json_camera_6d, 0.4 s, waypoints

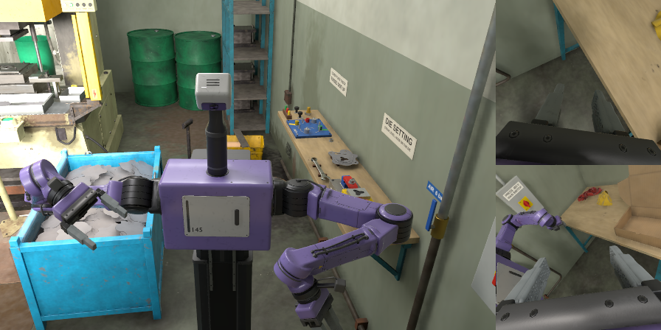R -335 150 995, 82 57 -11, -52 64 -56, 94. L 211 427 1037, 49 86 13, -51 40 -76, 45. Base. Camera 1018, 1 -88 -47
{"right": {"position": [-0.335, 0.150, 0.995], "rotation": [0.246, -0.514, -0.821, -0.523, 0.643, -0.559], "gripper": 0.094}, "left": {"position": [0.211, 0.427, 1.037], "rotation": [0.713, -0.304, -0.632, -0.506, 0.402, -0.764], "gripper": 0.045}, "base": [0.000, 0.000, 0.000]}

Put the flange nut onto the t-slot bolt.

{"right": {"position": [-0.335, 0.148, 0.997], "rotation": [0.246, -0.516, -0.820, -0.523, 0.642, -0.561], "gripper": 0.094}, "left": {"position": [0.210, 0.426, 1.038], "rotation": [0.712, -0.316, -0.627, -0.498, 0.403, -0.768], "gripper": 0.045}, "base": [-0.101, 0.000, -0.005]}
